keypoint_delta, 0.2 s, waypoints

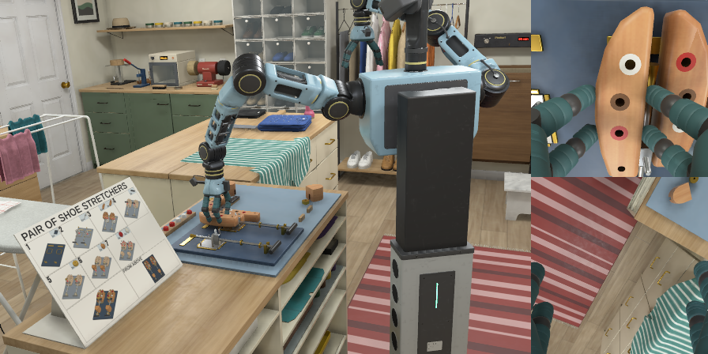R 345 230 2012, 0 100 0, -100 0 -9, 112, tips 19 -66 131, 19 66 131, -19 66 131, -19 -66 131. L -190 656 1632, 0 100 -2, 38 2 92, 35, tips 19 26 130, 19 -25 131, -19 -25 131, -19 26 130. Base. Camera 1605, -2 31 95, 100 5 0

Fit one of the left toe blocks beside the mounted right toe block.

R500500500501500500501500500 L500500500502500504498500496t500501500i500498500m500498500r500501500 B500500500
